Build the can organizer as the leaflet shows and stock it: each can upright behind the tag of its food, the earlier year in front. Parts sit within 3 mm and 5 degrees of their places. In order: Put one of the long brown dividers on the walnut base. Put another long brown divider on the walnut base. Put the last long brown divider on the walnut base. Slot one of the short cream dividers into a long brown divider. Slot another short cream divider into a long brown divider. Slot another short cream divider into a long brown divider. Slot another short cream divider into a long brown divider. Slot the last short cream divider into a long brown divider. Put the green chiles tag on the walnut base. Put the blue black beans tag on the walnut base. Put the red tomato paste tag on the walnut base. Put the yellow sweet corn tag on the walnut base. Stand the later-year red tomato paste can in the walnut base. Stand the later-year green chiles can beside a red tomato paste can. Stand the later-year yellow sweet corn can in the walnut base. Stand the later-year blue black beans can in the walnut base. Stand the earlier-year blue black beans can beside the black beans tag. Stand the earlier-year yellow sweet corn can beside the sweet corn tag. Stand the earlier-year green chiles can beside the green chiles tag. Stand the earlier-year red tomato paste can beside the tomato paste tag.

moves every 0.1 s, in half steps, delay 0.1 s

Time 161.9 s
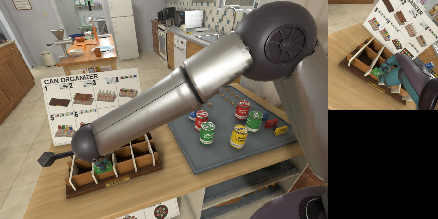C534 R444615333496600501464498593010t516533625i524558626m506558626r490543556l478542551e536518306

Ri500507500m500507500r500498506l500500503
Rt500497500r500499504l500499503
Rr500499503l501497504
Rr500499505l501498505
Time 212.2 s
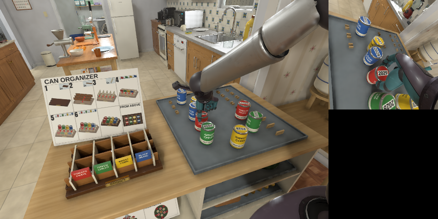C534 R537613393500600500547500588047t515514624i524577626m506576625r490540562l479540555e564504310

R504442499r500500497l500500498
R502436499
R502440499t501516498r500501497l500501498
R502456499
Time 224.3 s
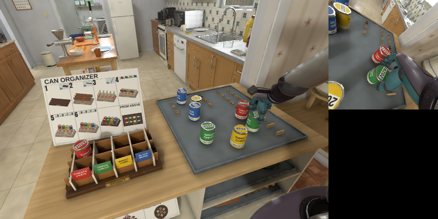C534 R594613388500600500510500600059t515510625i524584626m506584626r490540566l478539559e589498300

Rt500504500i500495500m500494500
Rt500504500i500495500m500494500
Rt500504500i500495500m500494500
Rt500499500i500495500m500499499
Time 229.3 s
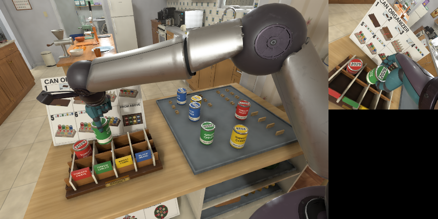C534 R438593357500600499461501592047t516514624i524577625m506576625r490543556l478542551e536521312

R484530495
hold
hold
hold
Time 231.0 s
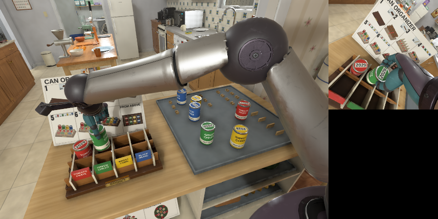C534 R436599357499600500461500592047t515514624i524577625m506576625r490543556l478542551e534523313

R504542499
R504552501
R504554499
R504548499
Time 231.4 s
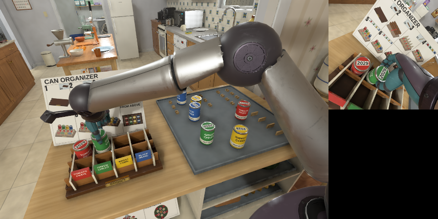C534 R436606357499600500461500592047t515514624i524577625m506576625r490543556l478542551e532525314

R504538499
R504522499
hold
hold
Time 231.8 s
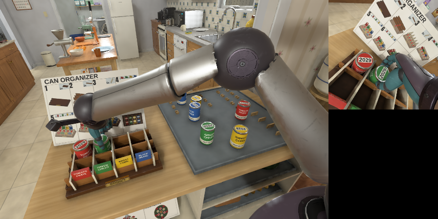C534 R436611357499600500461500592047t515514624i524577625m506576625r490543556l478542551e531526314

hold
R502500499t500508499i499496499m500496499
Rt500501500i500500501m500500501
Rt500498500i500502500m500502500
Rt500496500i500504500m500504500
Rt500494500i500508499m500509499r500499502l500499501
Ri500506500r500500504l501498505
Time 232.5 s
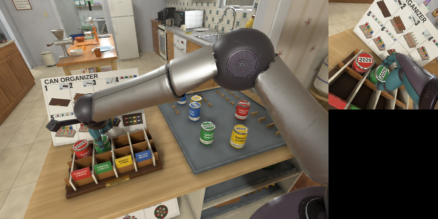C534 R436611357499600500461500592054t515511624i524580625m506579626r490543556l478542551e531527314

Rt500498500m500505500r500499504l500499503
Rt500501500m500501500r501497504l501498503
R503488497r501498504l501498503
R506468498r500498504
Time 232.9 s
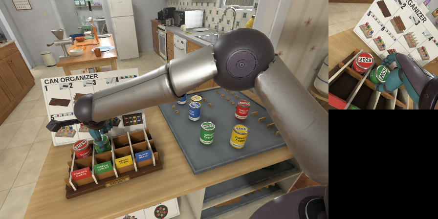C534 R436611357499600500461500592062t515508624i524585626m506586625r490540561l478539555e531526314

R521448499t500496500i500504500m500503500r500500502
R549436502500502500500t500496500r500500502l500500501
R588440504500510500500m500503500l500500501
R627456508500524500500
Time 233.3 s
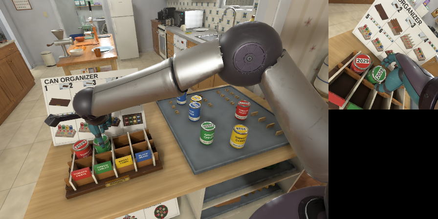C534 R439604357499600500461500592068t515505624i524588626m506588625r490540565l479538558e536521313

R655472509500538500500r500500501l500501501
R670486510499548498500
R676494510499552498500e583440464
R679496511499556498500
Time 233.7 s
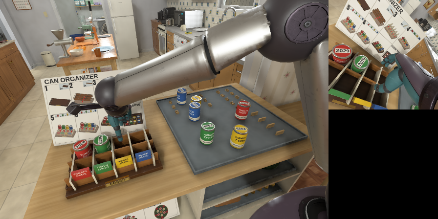C534 R461600359499600500479500598069t515505624i524589626m506589625r490540566l478539559e550510307

R681498511499556498500
R682498513499558498500
R681500511499558498500
R681500511499558498500
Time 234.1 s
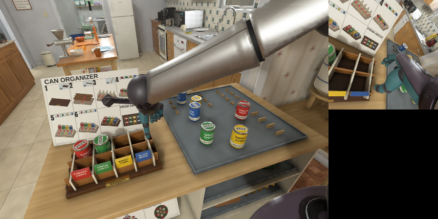C534 R488600361499600500508500600069t515505624i524589626m506589625r490540566l478539559e562503301

R681498511499558498500
R681498511499556498500
R681498511499556498500
R681500511499556498500
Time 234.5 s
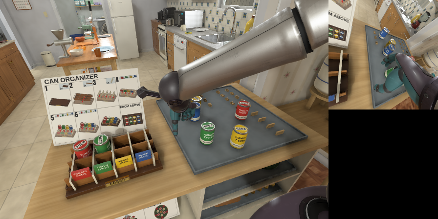C534 R515600363499600500537500593069t515505624i524589626m506589625r490540566l478539559e572499295

R678500510499558498500
R676500510499556498500
R668498509501552497500
R657500508501546497500
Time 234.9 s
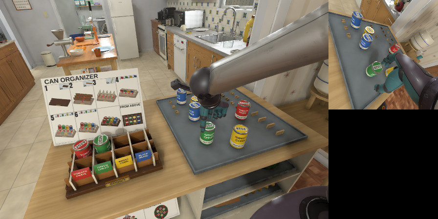C534 R542600364499600500563500578069t515505624i524589626m506589625r490540566l478539559e581497290

R637502507500536500500
R618506507500526500500
R592512505
R566520503
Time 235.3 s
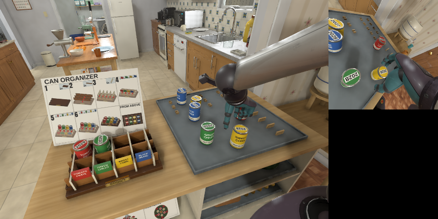C534 R563600366499600500576500565069t515505624i524589626m506589625r490540566l478539559e585496287

R540522501
hold
R510508499
hold
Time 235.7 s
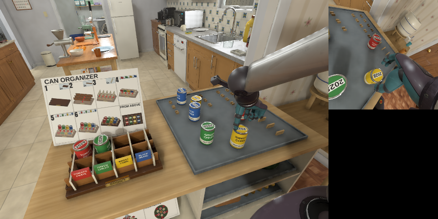C534 R569603366500600500577500563069t515505624i524589626m506589625r490540566l478539559e585496287

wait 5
R501500502
hold
hold
R502500499
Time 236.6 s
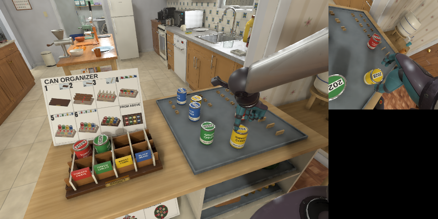C534 R570604366500600500577500563069t515505624i524589626m506589625r490540566l478539559e585496287

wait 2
R502514499
R502528499
R502542499
R501546497
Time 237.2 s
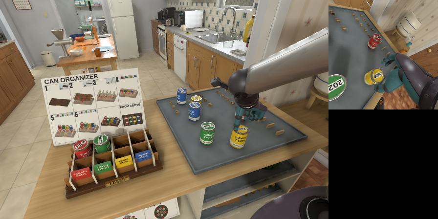C534 R570606366500600500577500563069t515505624i524589626m506589625r490540566l478539559e583497289

R501542497
R501534497
R502522499
hold
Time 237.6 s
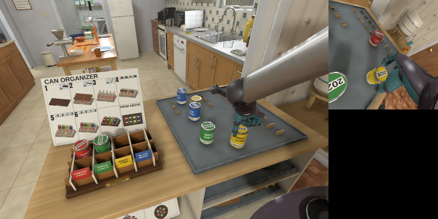C534 R569612366500600500577500563069t515505624i524589626m506589625r490540566l478539559e580497293

hold
Rt500506500i500496500m500495500
hold
Ri500496500m500495500
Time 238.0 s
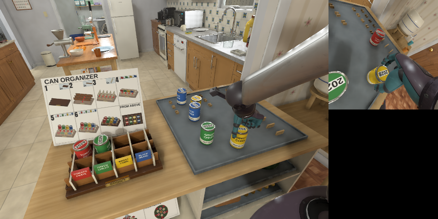C534 R570613366500600500577500563064t515507624i524587626m506586625r490540566l478539559e580497294

Rt500505500i500495500m500495500
Rt500504500i500495500m500495500
Rt500504500i500495500m500495500
Rt500504500i500495500m500495500
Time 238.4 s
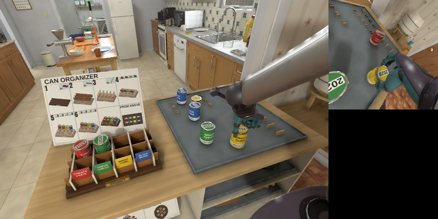C534 R570613366500600500577500563053t515513624i524581626m506580625r490540566l478539559e580497294

Rt500499500i500495500m500495500
Ri500495500m500500499
Rt500504500i499499500m500499500
Rt500512499i499498499m500497499r500501498l500500499
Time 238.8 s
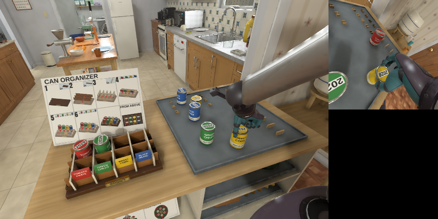C534 R570613366500600500577500563050t515512624i524577626m506578625r490540566l478539559e580497294

Rt501517498i499495499m500493499r500500497l501500497
R502498499i500493499
R502488499t501515498i499492499m500492498r500500497l501501497
R502474499i499492499r500500497
R502456499l500500498
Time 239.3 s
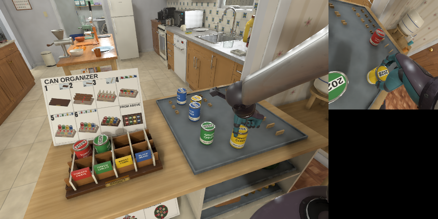C534 R570613366500600500577500563048t515515624i524577625m506577625r491540562l479540556e580497293

R501442497r500500497l500500498
R501438497
R502440499r499501497l500501498
R502458499
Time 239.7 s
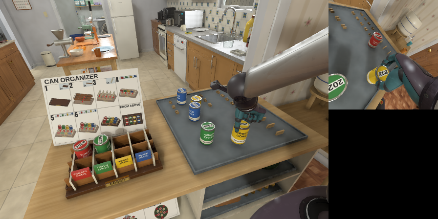C534 R569605366500600500577500563048t515515624i524577625m506577625r491540559l479540553e585496287

R502474499
Rr500501499l500501498
hold
hold
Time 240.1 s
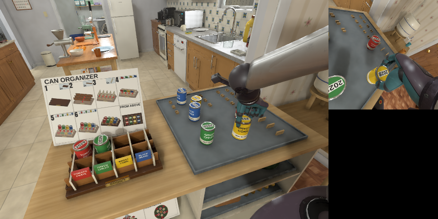C534 R569601366500600500577500563048t515515624i524577625m506577625r490541557l478541551e587496286

Rr500501499
R499496498
R489476498
R474454498
R448428496
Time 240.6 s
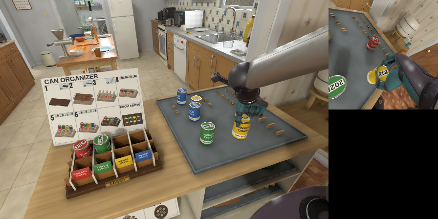C534 R568598366500600500577500563048t515515624i524577625m506577625r490542556l478542551e587496285

R423412496500498500500
R391412495500490500500
R365424493500482500500
R343446492500470500500
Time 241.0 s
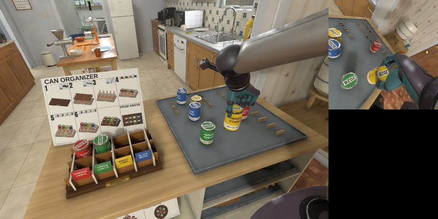C534 R554586366500600501575500566048t515515624i524577625m506577625r490542556l478542551e587496285

R332464491498464501500
R328482490498460501500
R326490491498458501500
R326496491500456500500
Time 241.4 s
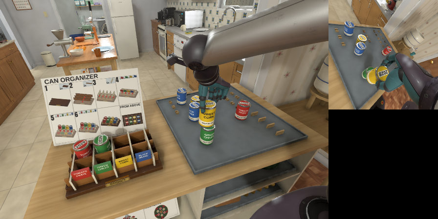C534 R528582365501600500561500579048t515515624i524577625m506577625r490542556l478542551e579497291

R324498490501456502500
R325498489501456502500
R326498491501458502500
R326498491501458502500
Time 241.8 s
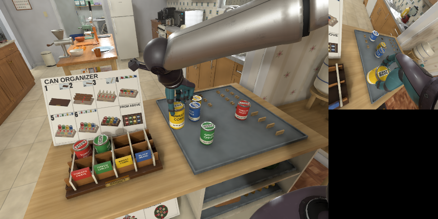C534 R501581364501600500541500591048t515515624i524577625m506577625r490542556l478542551e566501299

R326500491501458502500
R328504490501458502500
R334510490501460502500
R349524492501470502500
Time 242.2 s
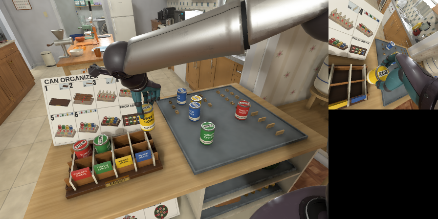C534 R474582362501600500520500598048t515515624i524577625m506577625r490542556l478542551e551508305

R369540493501480502500
R399554496
R427562497
R454560496
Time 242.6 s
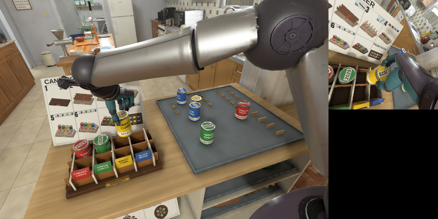C534 R455590362501600500512500599048t515515624i524577625m506577625r490542556l478542551e538517308

R474550498
R487532498
R496516499
hold
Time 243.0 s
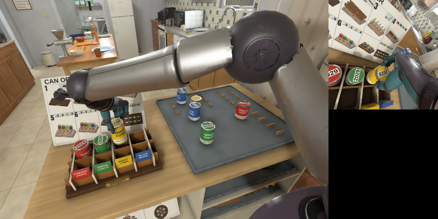C534 R452596362500600500512500599048t515515624i524577625m506577625r490542556l478542551e534521309

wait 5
R503496497
hold
hold
R504500501498500501500
R505506503
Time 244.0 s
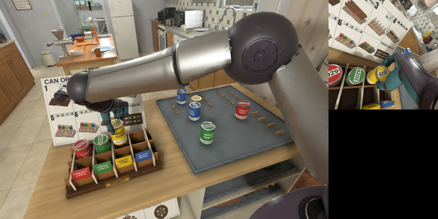C534 R452597361500600500512500599048t515515624i524577625m506577625r490542556l478542551e534521309

R505512503
R504518501
R504530499
R504542499
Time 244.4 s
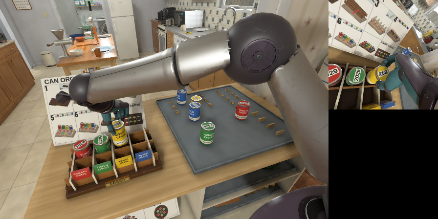C534 R452599362500600499512501599048t515515624i524577625m506577625r490542556l478542551e533522309

R501552497e489516512
R503554497e487518513
R502548499e489516510
R504536499
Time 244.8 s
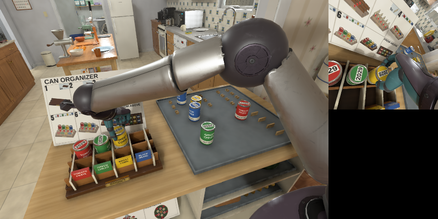C534 R452607362500600499511501599048t515515624i524577625m506577625r490542556l478542551e532524311

R504522499t500515498i500493499m499492498r500501500
hold
hold
hold
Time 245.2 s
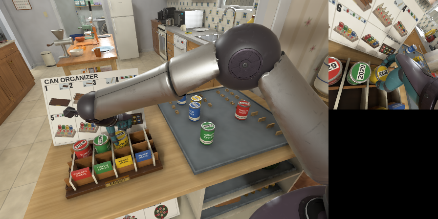C534 R452611362500600499511501599048t515514624i524577625m506577625r490543556l478542551e531525311

R501498497
R499496498
R499498498
R499500498t500512499i500495500m500494499
Rt500504500i500498500m500498500
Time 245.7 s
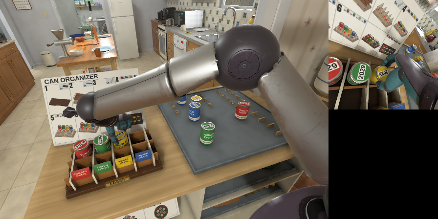C534 R452611362500600499512501599048t514514624i524577625m506577625r490543556l478542551e531525311

Rt500499500i500501500m500501500
Rt501497500i500503500m500503500
Rt501495500i500505500m500505500
Rt501494500i500507500m500507500r500499502l500499503
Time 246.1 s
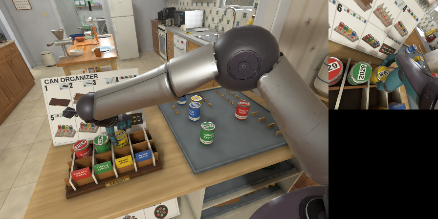C534 R452611362500600499512501599054t515511624i524580625m506580625r490543556l478542551e530525311

Rt500497500m500505500r500498506
Ri499503500r500499504l501498506
R504494499m501500500l500499503
R504478499r500500502
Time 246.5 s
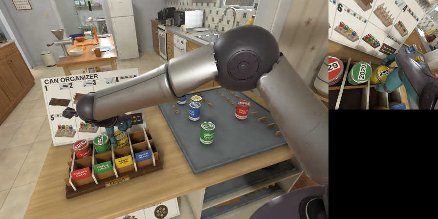C534 R452611362500600499511501599062t515508624i524585625m506585625r490541561l479540556e530525311

R504460501t500497500i500503500m500504500l500500502
R516440516m500504500
R532432538501496502500r500500502
R558444571501490502500i500501500l500500502
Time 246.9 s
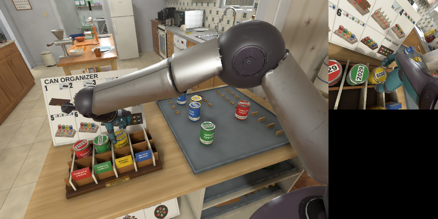C534 R453604364500600499511501599068t515506624i524588625m506589625r490541563l478539558e533522311

R579464598500482500500r500500502
R595484618500476500500
R602492628500470500500r500499501l501500501
R607496631500468500500r500499501
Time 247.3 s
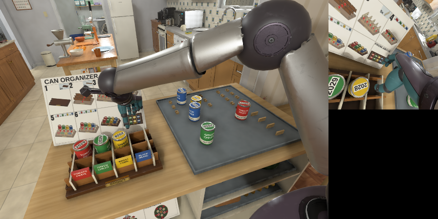C534 R465600380500600499500501600068t515505624i524588625m506589625r490541565l478539559e543517316

R608496632500466500500e581484557
R608496632503466501500e580492562
R608496632503466501500
R608498632503468501500
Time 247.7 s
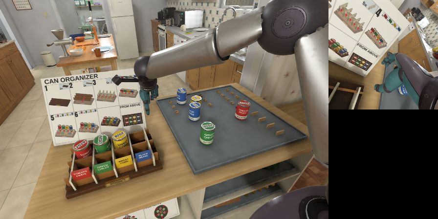C534 R481600400500600499482501598068t515505624i524588626m506589625r490540566l479539560e556515325

R609496634501468502500
R609498634501468502500
R609498634502466499500
R606496633503466501500
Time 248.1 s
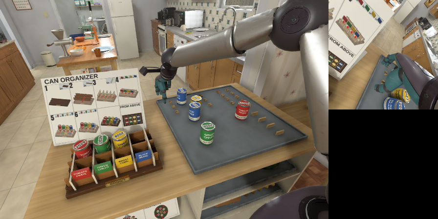C534 R497600421500600499466501594068t515505624i524588625m506589625r490540566l479539560e568518336

R602496628503468501500
R597496619503472501500
R589498607503476501500
R577502592
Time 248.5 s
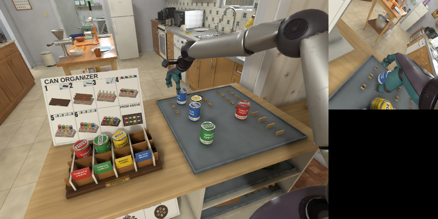C534 R511600440500600500451500587068t515505624i524588625m506589625r490540566l479539560e580527348

R563508576500490500500
R546516554
R530522534
R516520518
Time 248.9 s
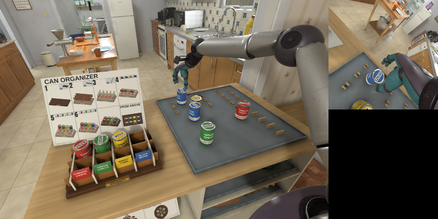C534 R519602450500600500448500585068t515505624i524588625m506589625r490540566l479539560e584534355

hold
hold
hold
hold
